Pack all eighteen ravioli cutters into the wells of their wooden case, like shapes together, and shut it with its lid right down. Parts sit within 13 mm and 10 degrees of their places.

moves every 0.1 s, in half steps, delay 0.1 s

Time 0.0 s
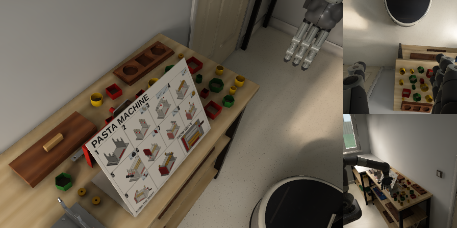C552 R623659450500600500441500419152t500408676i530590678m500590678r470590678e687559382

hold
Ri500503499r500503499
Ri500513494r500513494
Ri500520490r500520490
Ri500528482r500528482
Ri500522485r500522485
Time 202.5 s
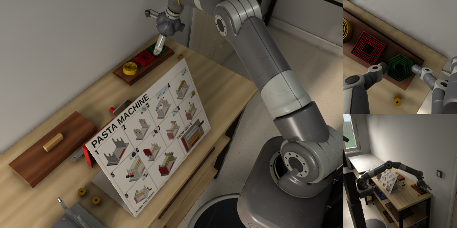C552 R498716512472596508519497598056t500459676i530616664m500538678r470616664e550614420

R500500500
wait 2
Rt500502500m500497500
Rt500501500m500499500
R500498500t500499500m500501500
Rt500498500m500502500
Rt500496500m500503500
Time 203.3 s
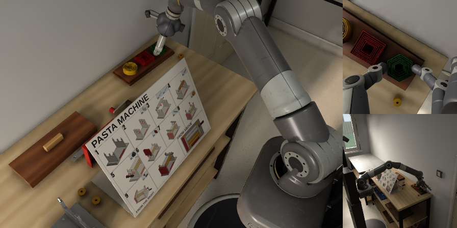C552 R498716512472596508519497598057t500459676i530616664m500539678r470616664e550614420

Rt500495500m500504500
Rt500495500i500504497m500505500r500504497
Ri500506495r500506495
Ri500507494r500507495
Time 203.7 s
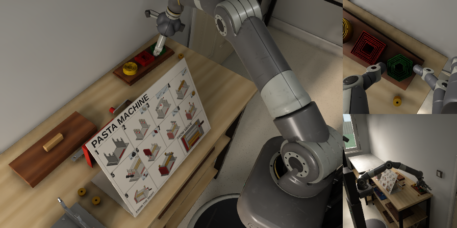C552 R498716512472596508519497598063t500455676i530616664m500542678r470616664e550614420

Rr500505496
R500498500
R500484500i500502498r500501499
R499468498r500503497
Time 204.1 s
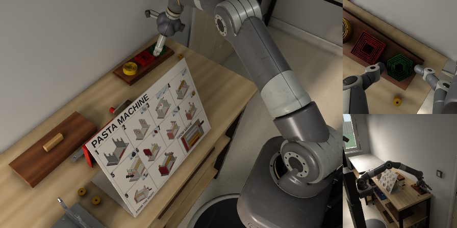C552 R498716512472596508519497598068t500453676i530623658m500545678r470622659e550614420

R496456490500502500500
R489454479500504500500
R476462458500506500500
R465474437499508498500
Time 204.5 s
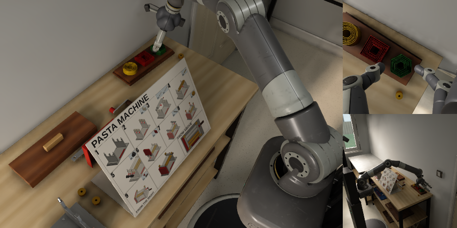C552 R497707510471595509521497598068t500453676i530624657m500545678r470622659e550608416

R455482420499510498500
R448488410500512500500
R445490407500512500500
R443492408499510498500
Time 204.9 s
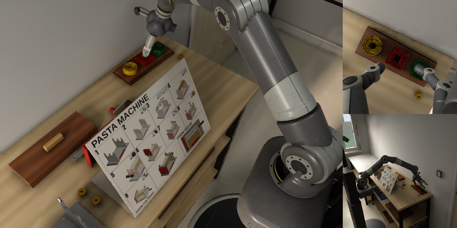C552 R488703493472595511529497596068t500453676i530624657m500545678r470622659e545597403

R442494411499510498500e467474431
R441496409499510498500
R440494408500508500500
R441496409500508500500
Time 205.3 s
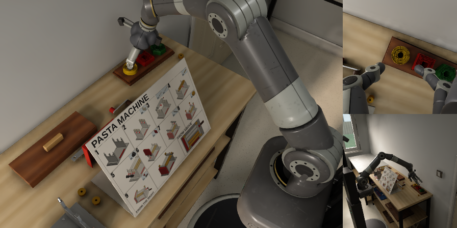C552 R475702473473595513537497593068t500453676i530624657m500545678r470622659e538590388

R441496412499508498500
R441496412499508498500
R441496412500508500500
R441494412500508500500
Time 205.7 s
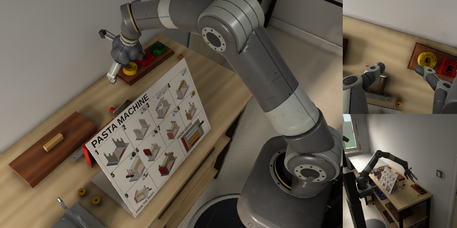C552 R462701453475596515543497590068t500453676i530624657m500545678r470622659e533587374

R440494410500506500500
R440496410500506500500
R440498410500508500500
R438496411500508500500
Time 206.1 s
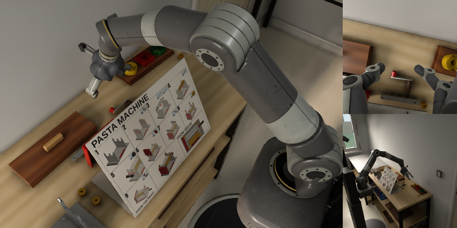C552 R448700433475595517548497588068t500453676i530624657m500545678r470622659e529587361

R440498410499508498500
R441498412499508498500
R441498412500508500500
R440498410500506500500
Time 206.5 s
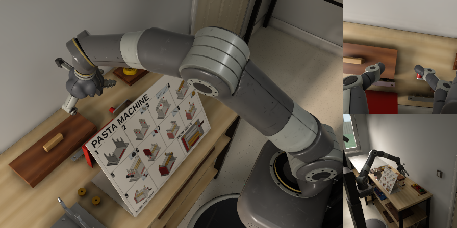C552 R435699413477596518554497584068t500453676i530624657m500545678r470622659e524591349

R439498413500506500500
R441502417500508500500
R449510426501506502500
R459518438501504502500
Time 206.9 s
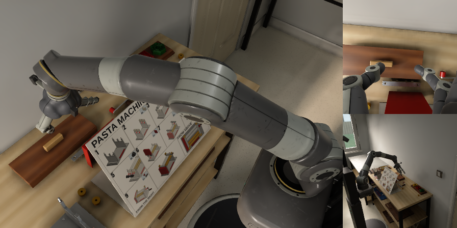C552 R421699394479596519559497581068t500453676i530624657m500545678r470622659e518598338

R476526461500504500500
R488528481
R494518494
hold
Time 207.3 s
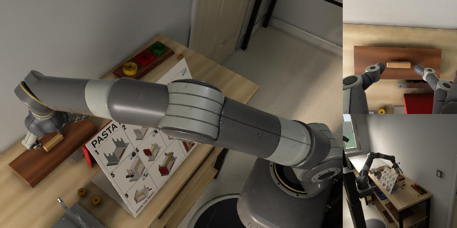C552 R415704384479596521561496579068t500453676i530624657m500545678r470622659e515604333

hold
Rt500496500m500504500
Rt500492500m500508500
Rm500507500
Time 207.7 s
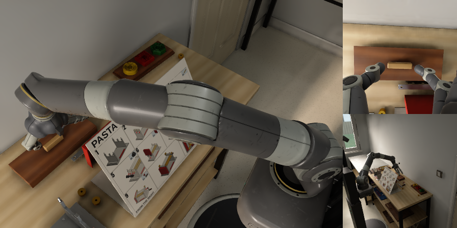C552 R415705384479596520561497579069t500453676i530624657m500545678r470622659e514604333

hold
hold
hold
hold
R503508501
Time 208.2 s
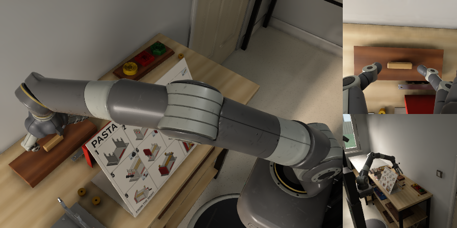C552 R415705384479596520561497579083t500446676i530624657m500552678r470622659e514604333

R505518504
R502528503
R499530503
R500524500
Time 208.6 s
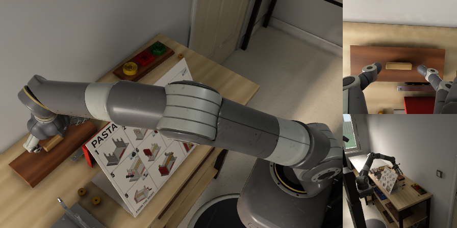C552 R415708385479596520561497579083t500445676i530624657m500552678r470622659e514605333

R500514500
R500506500
R500502500
hold
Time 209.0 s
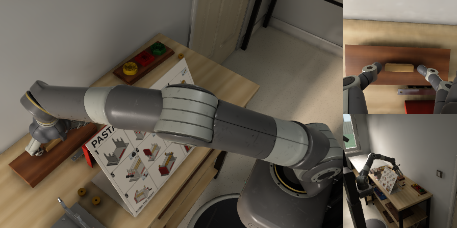C552 R415712385479596520561497579083t500445676i530624657m500552678r470622659e513607333

hold
Rt500504500m500496500r500503497
Rt500512500m500488500
hold
Rt500511500m500489500r500503497
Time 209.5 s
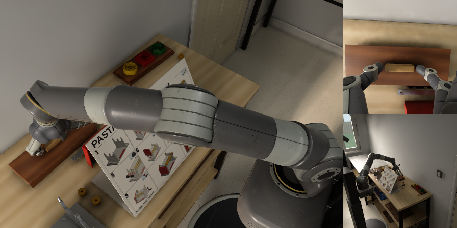C552 R415712385479596520561497579071t500451676i530624657m500546678r470622660e513607333

Rt500502499i500499501m500496499r500502498
Rt500505499i500494505m500490498r500499500
Rt500509498i500493506m500485497r500495504
Ri500492506r500493505
R500496500t500511498i500492506m500484497r500494504
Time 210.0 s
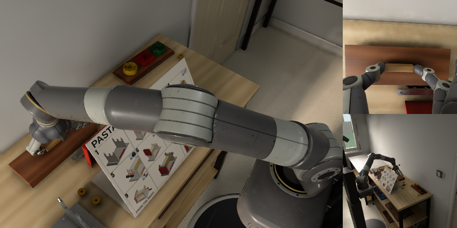C552 R415712385479596520561497579066t500454676i530622659m500543678r470618662e513607333

R500484500i500492506r500496503
R501470502i500492505
R507458507i500492505r500502499
R513452518i500492505r500501499
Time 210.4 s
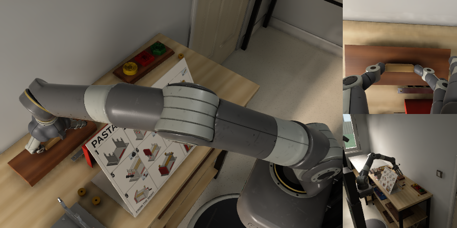C552 R415709385479596520561497579064t500454676i530611667m500542678r470607671e514606333

R525460536i500492505
R537472555i500492505
R546480570i500492504r500497502
R554484579500502500500r500495503
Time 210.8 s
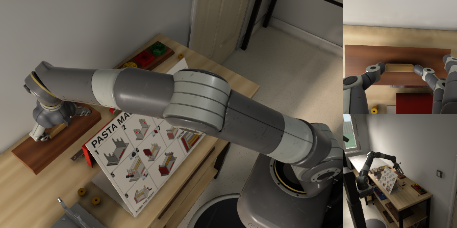C552 R420701392479596520561497579064t500454676i530602673m500542678r470608670e517599336

R556488583
R556490583500502500500i500497501r500498501
R556490583r500498501
R558490582
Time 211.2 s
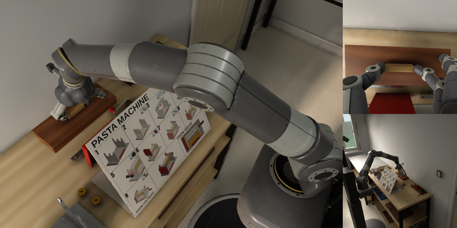C552 R433698411479595521562497578064t500454676i530596676m500542678r470603673e522593345

R556490583501502497500
R556490583501504497500r500498501
R556492583
R556492583500502500500
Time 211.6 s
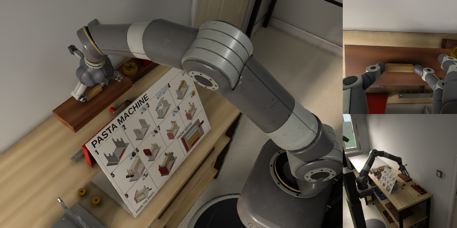C552 R445696429480596521563496578064t500454676i530594676m500542678r470602673e526589354

R556492583
R556492583500502500500r500498501
R556492583
R556492583501502502500
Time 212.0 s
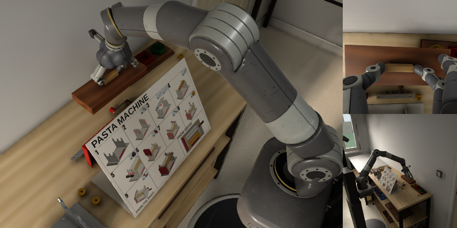C552 R458695448480596521564497577064t500454676i530594676m500542678r470601674e530587365

R556492583
R558492582500502500500
R558494582
R556494583
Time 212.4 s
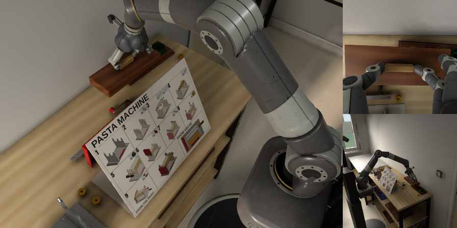C552 R470694466480596521565497576064t500454676i530594676m500542678r470600675e534588376

R555496581500502500500
R552498576
R543508565503502501500
R533516550
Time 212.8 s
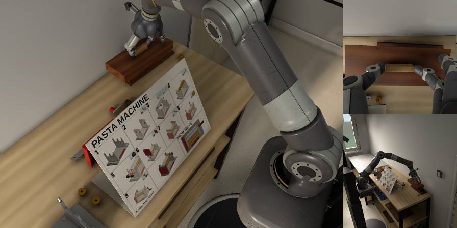C552 R483693484480596521566497575064t500454676i530594676m500542678r470600675e537591387

R521522530
R512524516
R504516507
hold
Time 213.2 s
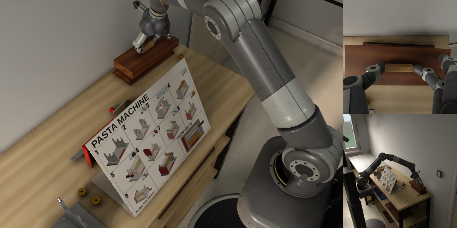C552 R488698492480596522566497575064t500454676i530594676m500542678r470600675e538594393

R501498497
hold
hold
R497498502
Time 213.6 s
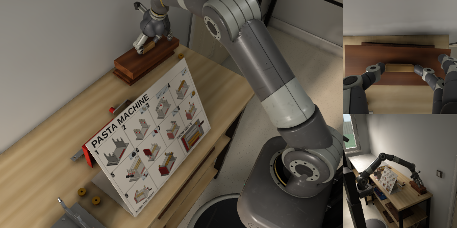C552 R488699492480595522566496575064t500454676i530594676m500542678r470600675e538594393

R492498505
R489502509
R487506510
R487506510
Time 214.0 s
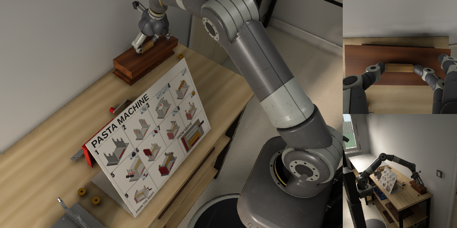C552 R487699493480595522566496575064t500454676i530594676m500542678r470600675e537596394

R490508506500502500500
R495516503
R498524501
R502524499
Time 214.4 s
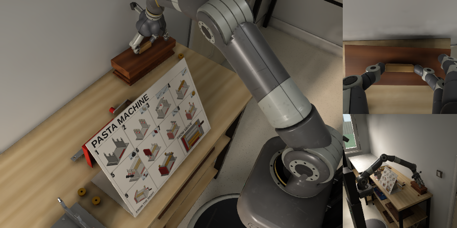C552 R484702495481596522567496574064t500454676i530594676m500542678r470600675e535599396

R502518499
R502512499
R500510500
R500510500
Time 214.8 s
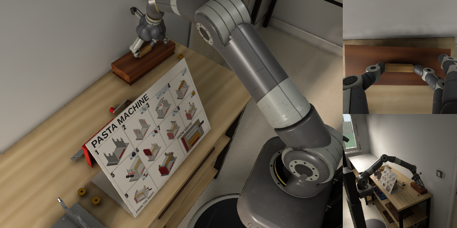C552 R484706495480596522567496574064t500454676i530594676m500542678r470600675e535601397

R500510500
R502510499
R502508499
R500506500
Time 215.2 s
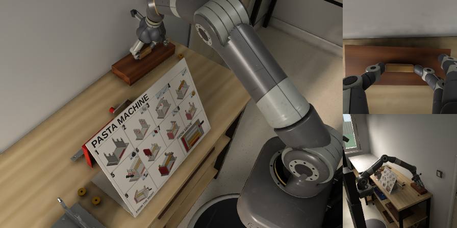C552 R484709495480596522567496574064t500454676i530594676m500542678r470600675e534602397

R500506500
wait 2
Rt500505500m500492499
Rt500499500m500499500
Rt500498500m500501500
Rt500497500m500503500
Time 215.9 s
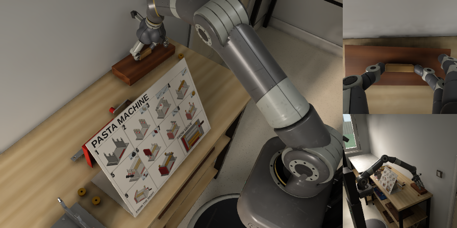C552 R484710495480595522567496574066t500454676i530594676m500543678r470600675e534602397

Rt500497500m500504500
Rt500492500i500509496m500508500r500507496
Rt500490500i500519490m500510500r500515491
Rt500492500i500520489r500515490
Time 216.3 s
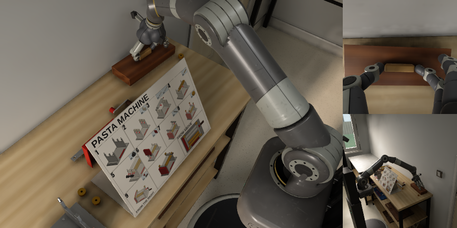C552 R484710495480596522567496574073t500450676i530596676m500547678r470600674e534602398

Ri500516489r500513491
Ri500512490r500506495
Ri500510492r500508494
Rr500505496
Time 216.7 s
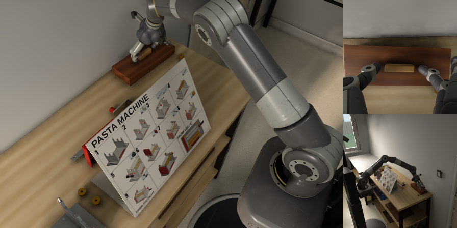C552 R484710495480595522567496574088t500443676i530617663m500555678r470615665e534602398

R500498500i500504497r500505496
Rr500505496
R500492500r500505495
R500482500r500505496
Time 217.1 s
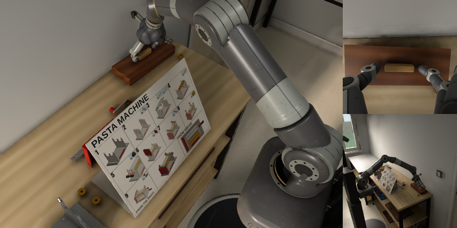C552 R484710495480595522567496574089t500443676i530625657m500555678r470620661e534602397

R500464500r500504496
R501448497
R506440491r500504496
R516442481r500503497
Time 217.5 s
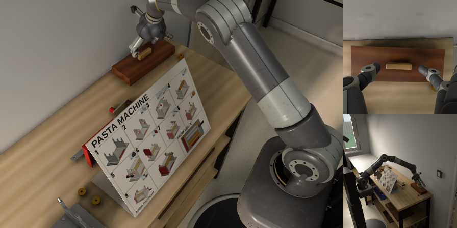C552 R484703495480595522567496574089t500443676i530625657m500555678r470621660e535599396

R526444465
R537446449
R544444442r500503497
R546446441
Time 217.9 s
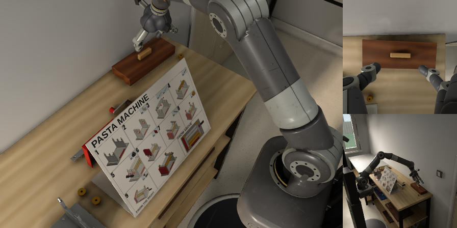C552 R490690487480595523567496574089t500443676i530625657m500555678r470620661e541588387

R542452443
R536458452r500503497
R528466461
R523476472r500503497
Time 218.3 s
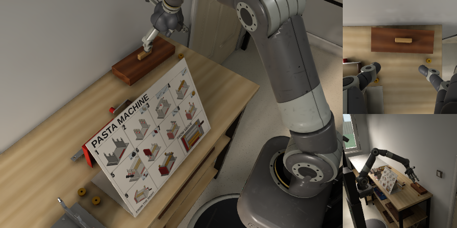C552 R498680476480595523567496574089t500443676i530625657m500555678r470619662e551575376

R514486484r500503497
R503494493r500503497
hold
Rr500505496
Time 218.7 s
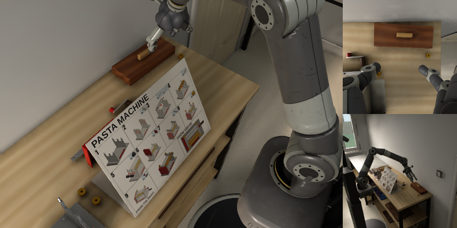C552 R502675471480595523567496574089t500443676i530625657m500555678r470616664e554572372

hold
hold
Rr500505496
Rr500505496
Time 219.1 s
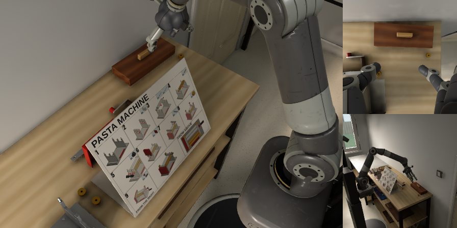C552 R502675471480595522567496574089t500443676i530625657m500555678r470620661e554572372

hold
hold
hold
hold
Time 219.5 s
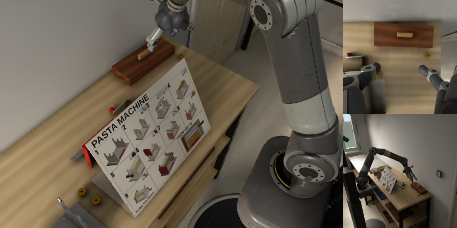C552 R502675471480595522567496574089t500443676i530625657m500555678r470624657e554572372

hold
hold
hold
hold
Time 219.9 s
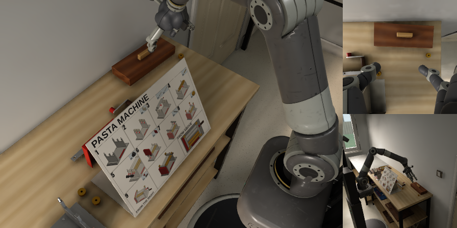C552 R502675471480595522567496574089t500443676i530625657m500555678r470625657e554572372

hold
hold
hold
hold
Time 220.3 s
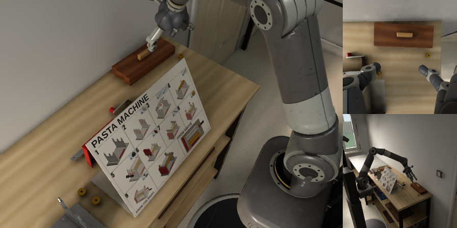C552 R502675471480595522567496574089t500443676i530625657m500555678r470625657e554572372

done
